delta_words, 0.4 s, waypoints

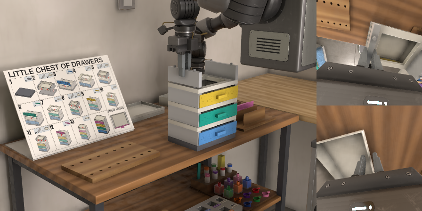R 163 540 2015, 0 100 -1, 75 0 -67, 21. L 84 328 1527, 0 100 0, 73 0 69, 13. Camera 1361, 0 28 96, 100 0 0

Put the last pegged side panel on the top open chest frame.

R down 11 tipaway 0 L down 4 tipaway 0 close 13
